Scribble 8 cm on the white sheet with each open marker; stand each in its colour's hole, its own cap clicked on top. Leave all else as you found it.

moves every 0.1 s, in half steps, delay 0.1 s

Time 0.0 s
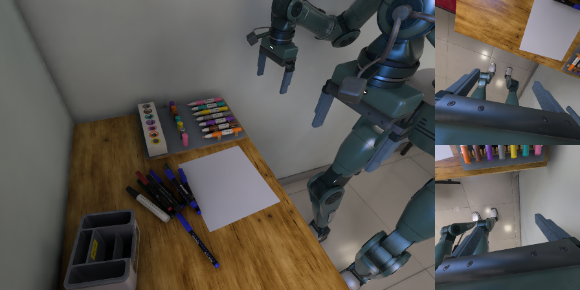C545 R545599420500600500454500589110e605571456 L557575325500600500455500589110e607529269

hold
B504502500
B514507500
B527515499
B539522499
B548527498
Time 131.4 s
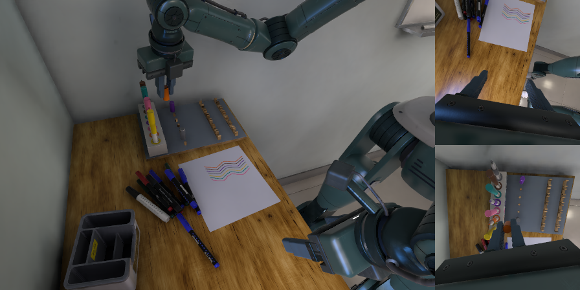C545 R467585378485597521580499560015e537559401 L541597295478587545590501543080e605538217

R446504478
R460506487
R479504493
hold
hold
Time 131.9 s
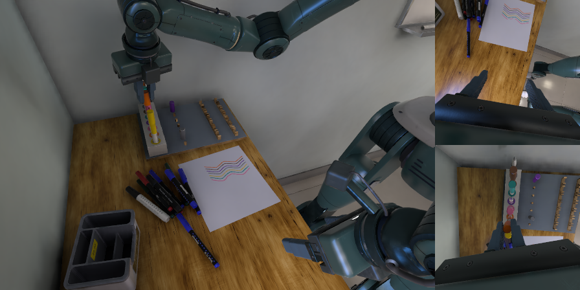C545 R459586374485597521580500560015e531555395 L541597295478587545590500543080e605538217

hold
R501510503
R503520503500498500500
R503526503
R502526501
R501526498
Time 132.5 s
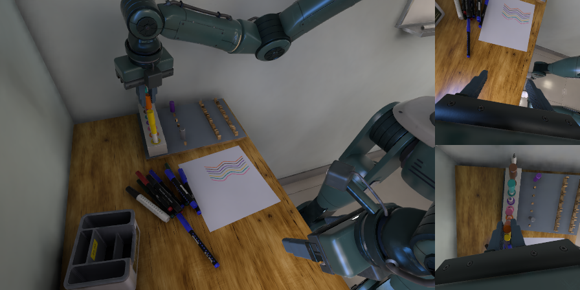C545 R459590375485597521580500560015e533557396 L541597295478587545590500543080e605538217

R501526498
R500526500
R500524500
R500520500
R502522501500500500500
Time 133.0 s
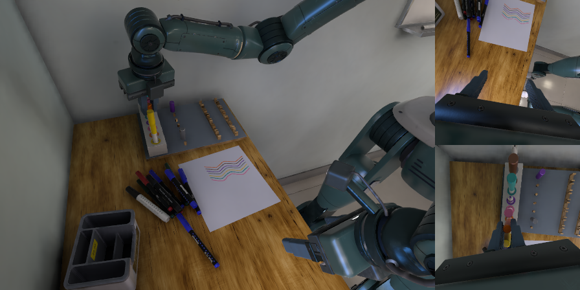C545 R459595375484597521580500560015e534558395 L541597295478587545590501543080e605538217

R502524501
R502520501
R502510501
R501502503
R501500503
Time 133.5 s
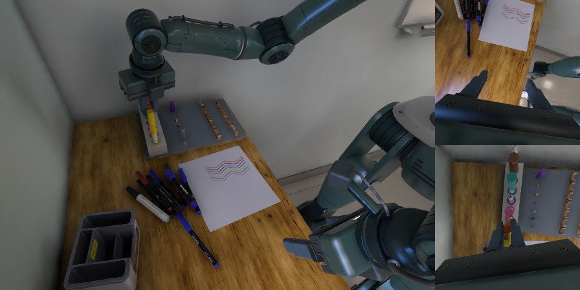C545 R459595375484596521580500560015e534559395 L541597295478587545590501543080e605538217

hold
hold
R500500500500500500517
hold
hold
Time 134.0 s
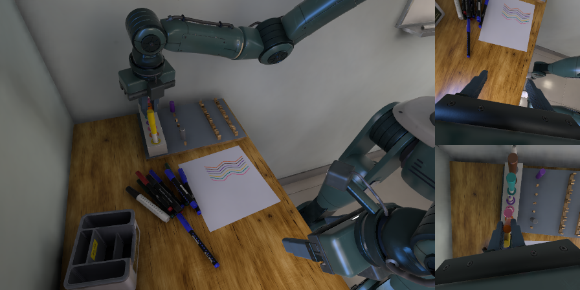C545 R460595375484597521580500560021e534559396 L541597295478587545590500543080e605538217

R500496500
R500482500
R502464501
R519458506
R541464516
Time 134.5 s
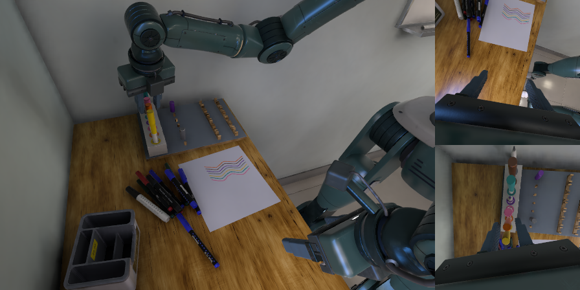C545 R460591375484597521580500560032e534558397 L541597295478587545590500543080e605538217

R571488526
R586516533e563530559
R569556527e562530548
R536586518
R513592506499502497500
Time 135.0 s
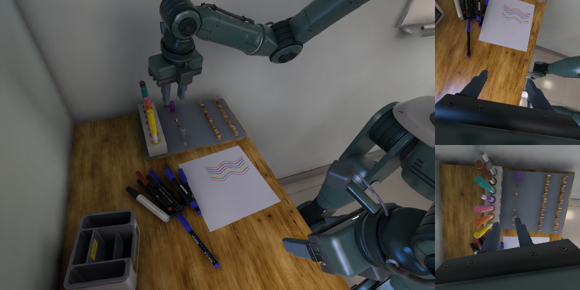C545 R476594381483596521580500561032e547565408 L541597295478587545590501543080e605538217

R504578501
R500556500500500500500
R500540500
R500522500
hold
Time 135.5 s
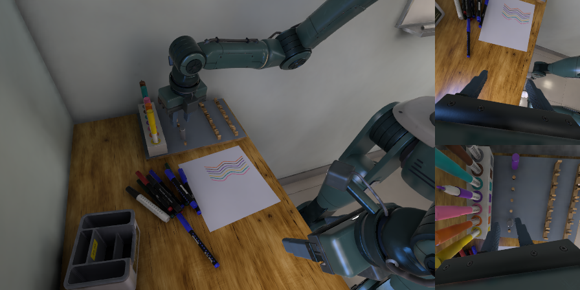C545 R477610382484597521580500560032e551567406 L541597295478587545590501543080e605538217

hold
hold
R502512501
R504526501
R506534502
R504532501500498500500
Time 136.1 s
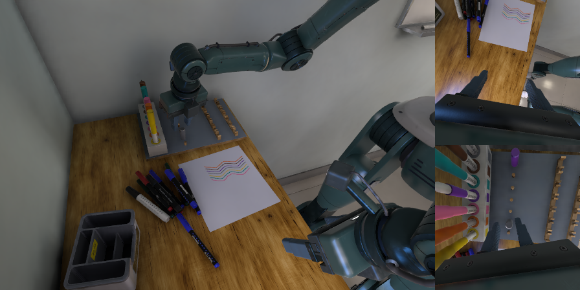C545 R477614382484597521580500560032e552568406 L541597295478587545590500543080e605538217

R502530501
R500524500
R500514500
hold
hold
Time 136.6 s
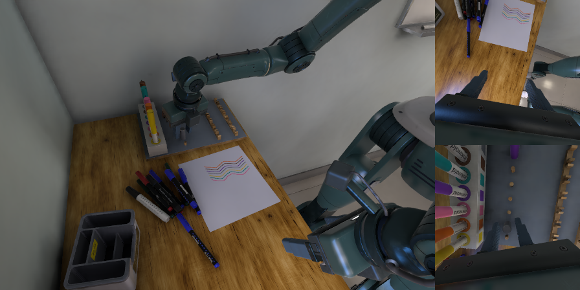C545 R478620382484597521580500561032e553569405 L541597295478587545590500543080e605538217

hold
R500500500500500500468
hold
hold
hold
hold
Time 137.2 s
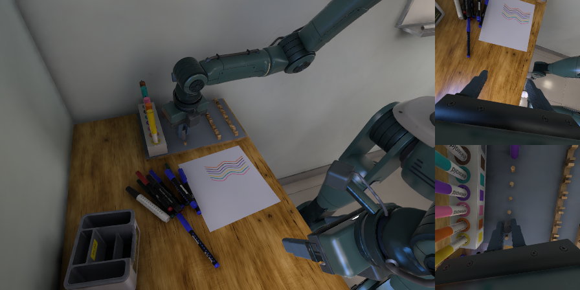C545 R478620382484597521580500561015e553569405 L541597295478587545590500543080e605538217

R500496500
R500480500
R499458502
R496436507
R490424518
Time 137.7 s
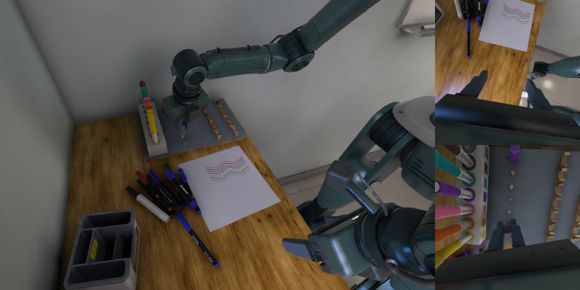C545 R478612382484597521579500561015e552568407 L541597295478587545590500543080e605538217

R476422547e475470532
R462426576500502500500
R451430595
R449432597
R443436589
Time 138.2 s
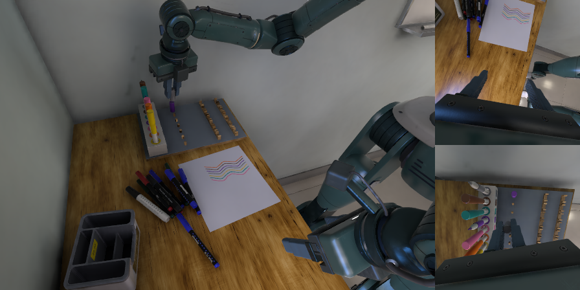C545 R468593401484597520580501560015e545558416 L541597295478587545590500543080e605538217

R436446571503500499500
R427468537
R425492503
R440506484
R459506484
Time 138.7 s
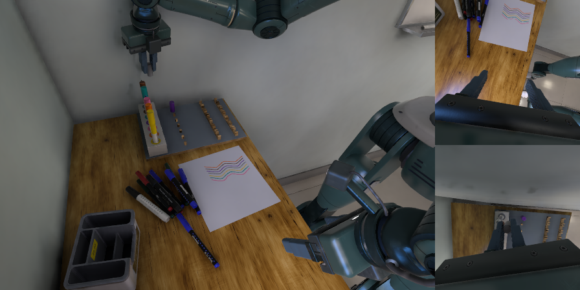C545 R451586409485597521580499560015e532548411 L541597295478587545590500543080e605538217

R478504491
hold
hold
hold
hold
R497506497
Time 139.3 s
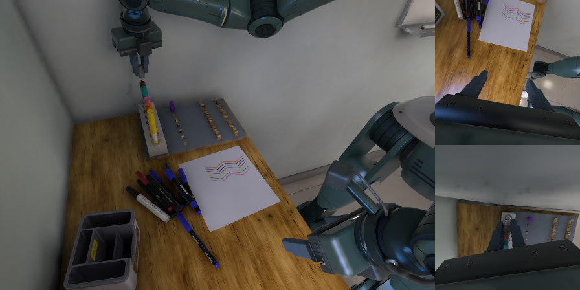C545 R448586408485597521580500560015e530547408 L541597295478587545590500543080e605538217

R496512494
R497520495
R499524497
R500526500
R500526500
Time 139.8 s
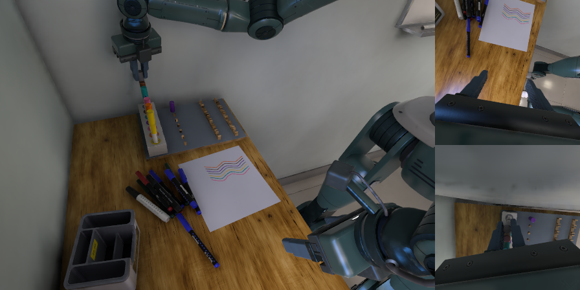C545 R447591408485597521580500560015e530548407 L541597295478587545590500543080e605538217

R500526500
R500524500
R500520500
R503520499500500500500
R502522501
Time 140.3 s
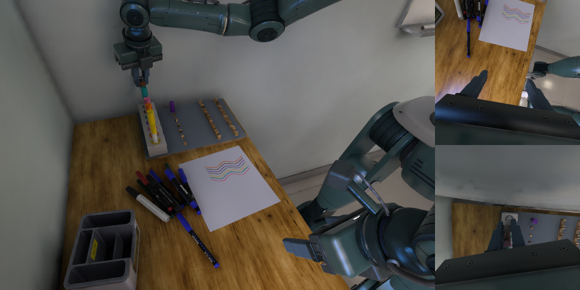C545 R447595408484596521580501560015e530549406 L541597295478587545590501543080e605538217

R502520501
R502510501
R502500501
R502498501
hold
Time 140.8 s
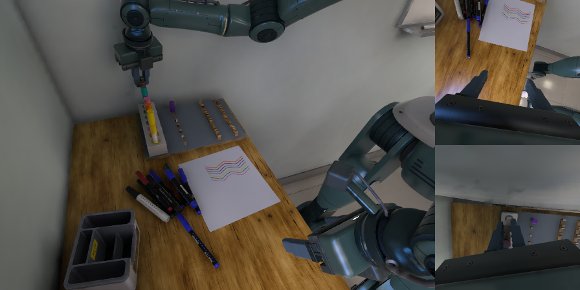C545 R447595408484597521580500560015e530550406 L541597295478587545590500543080e605538217

hold
hold
R500500500500500500517
hold
hold
R500496500
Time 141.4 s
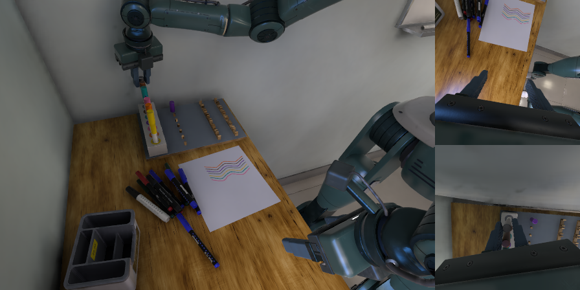C545 R448595408484596521580500560025e531550407 L541597295478587545590500543080e605538217

R500482500
R504464501
R521458507
R543464516
R573490528e557522563
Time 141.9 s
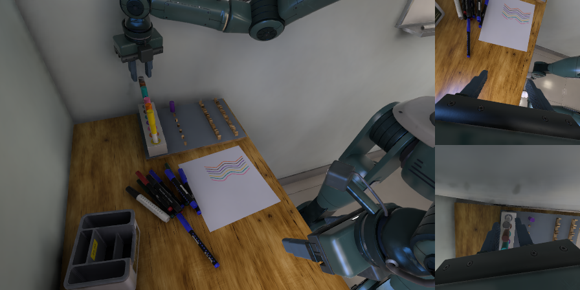C545 R451588408484596521580500560032e533550411 L541597295478587545590500543080e605538217

R588518534498502499500e576528570
R571560528499500497500
R538588519
R516594509
R507578504
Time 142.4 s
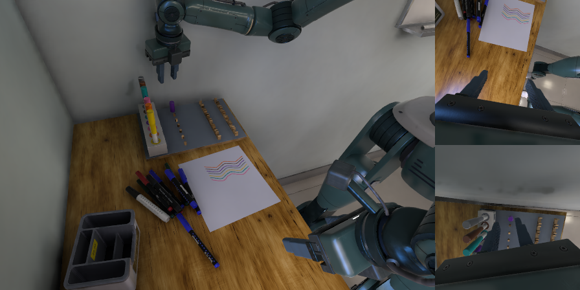C545 R465597414484597521580500560032e546556421 L541597295478587545590501543080e605538217

R504558501
R502540501
R500520500
R500508500
hold
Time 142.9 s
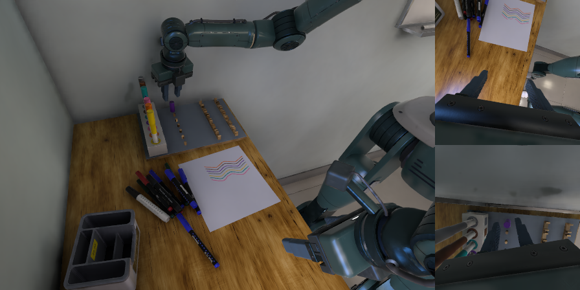C545 R466611415485597521580500560032e549560418 L541597295478587545590500543080e605538217

hold
R499518497
R497536495
R497542495
R499534497
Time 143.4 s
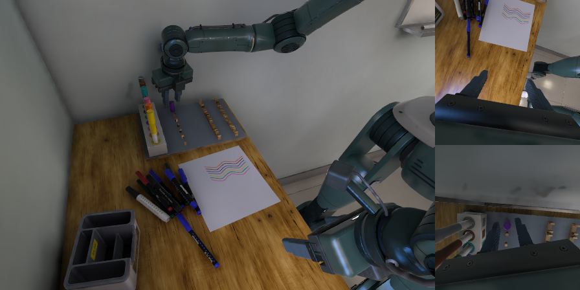C545 R466616414485597521580500560032e548560417 L541597295478587545590500543080e605538217

R500520500
R500508500
hold
hold
R500500500500500500468
hold
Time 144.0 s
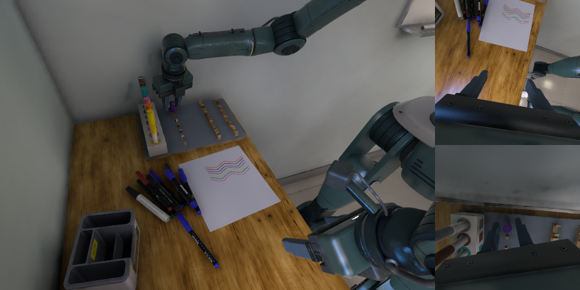C545 R466620414484597521580500560032e548561415 L541597295478587545590500543080e605538217

hold
hold
hold
R500496500
R500482500
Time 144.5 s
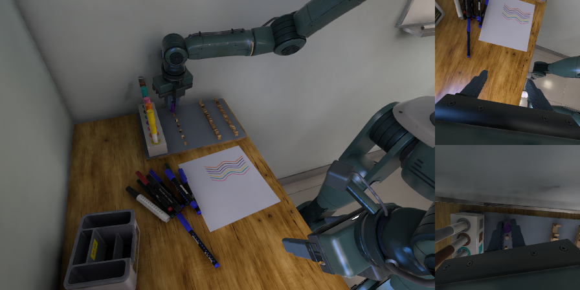C545 R466620414484597521580500560015e548561415 L541597295478587545590500543080e605538217

R500464500
R501446498
R501430492
R503420472
R505414447
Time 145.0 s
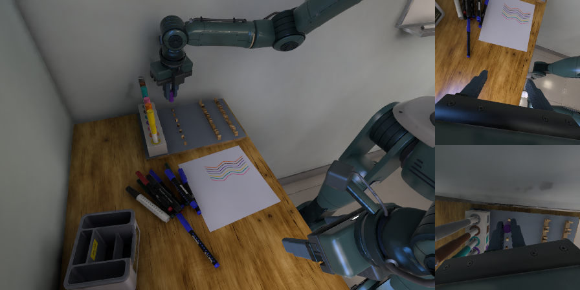C545 R466607413484597521580500560015e548560418 L541597295478587545590500543080e605538217

R507414429500502500500e475492485
R506418420e468490477
R491430421
R473448430
R454472449
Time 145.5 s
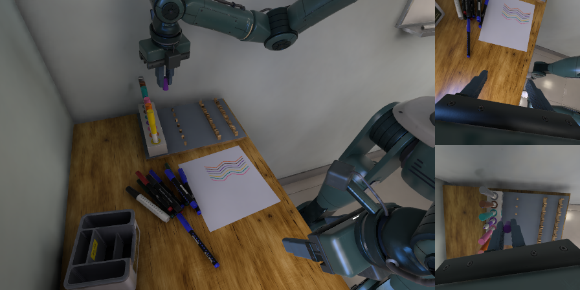C545 R465586393485597521580500560015e539556410 L541597295478587545590501543080e605538217

R444494466
R451506482
R465506486
R481502494
hold
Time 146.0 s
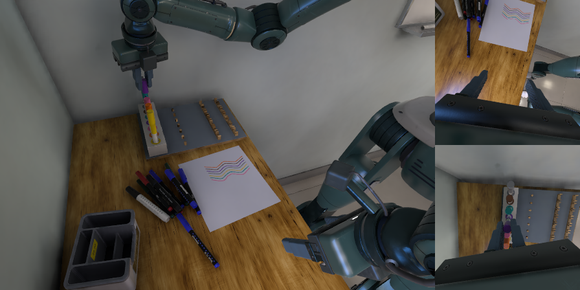C545 R454585388485597521580500559015e530552402 L541597295478587545590501543080e605538217

hold
hold
R502510501
R504520501500498500500
R504528501
R502526501
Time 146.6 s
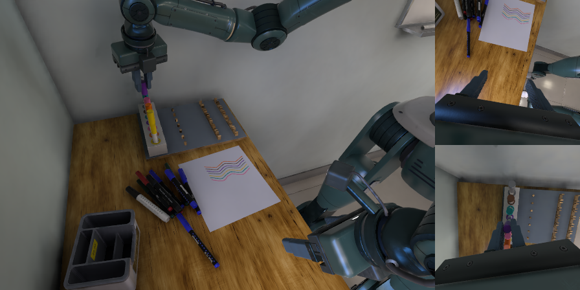C545 R455588388484597521580500560015e532554402 L541597295478587545590500543080e605538217

R500526500
R500526500
R502526501
R500524500
R500520500
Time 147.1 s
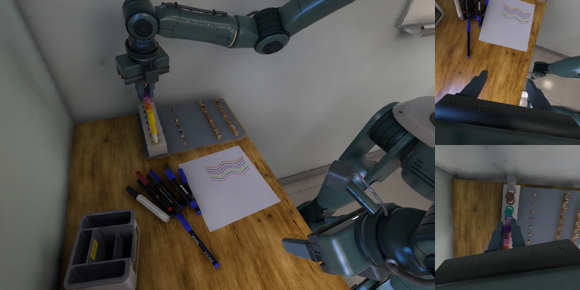C545 R455595388484597521580500560015e533555401 L541597295478587545590500543080e605538217

R503522499
hold
hold
R502510501
R502502501
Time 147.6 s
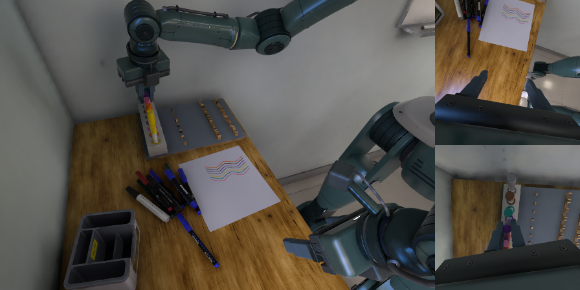C545 R455595388484596521580501560015e533555401 L541597295478587545590501543080e605538217

R500500500
hold
hold
hold
R500500500500500500530
hold
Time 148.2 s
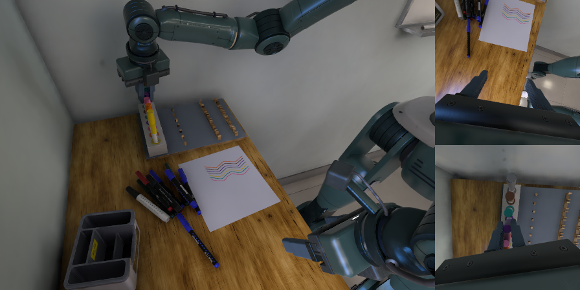C545 R455595388484597521580500560016e533555401 L541597295478587545590500543080e605538217

hold
R500496500
R500482500
R502464501
R510446501499500504500
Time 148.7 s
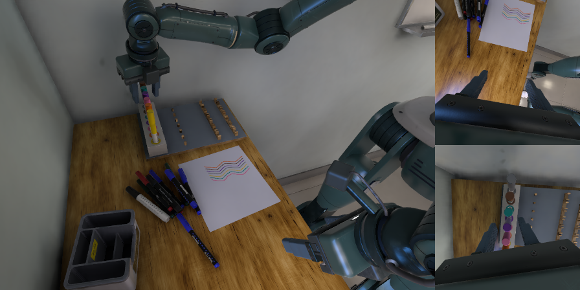C545 R455592388484597521580500560045e533555402 L541597295478587545590500543080e605538217

R525440500497500508500
R552456501493500515500
R576474500491500522500
R580484501490502524500e579536560
R568488499491502520500
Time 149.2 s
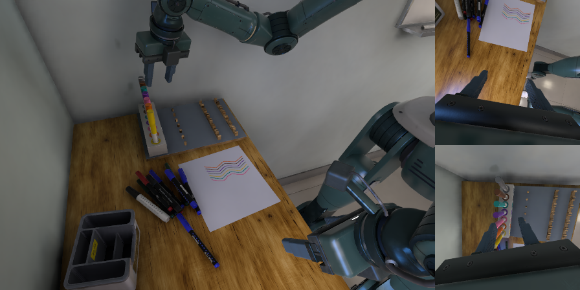C545 R467581388471594516579514560045e541559410 L541597295478587545590500543080e605538217

R551492500495500515500
R534494501497500509500
R519498500
R506500500
hold
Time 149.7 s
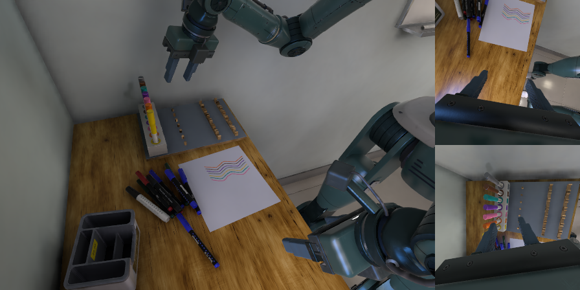C545 R477580388462591513577524559045e554563418 L541597295478587545590500543080e605538217

hold
hold
hold
hold
hold
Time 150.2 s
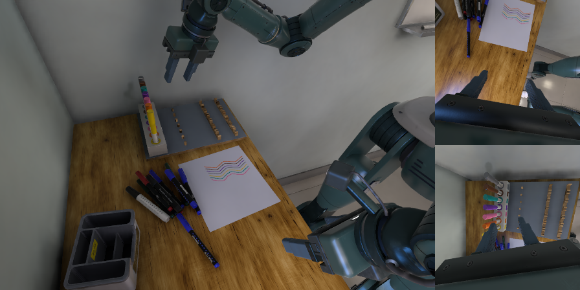C545 R477580388462592513577523559045e554563418 L541597295478587545590500543080e605538217

hold
hold
hold
hold
hold
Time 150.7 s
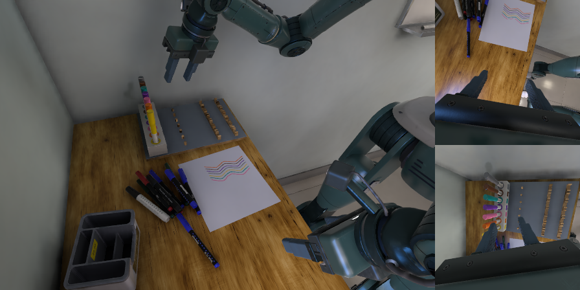C545 R477580388462592513577523559045e553563418 L541597295478587545590500543080e605538217

done
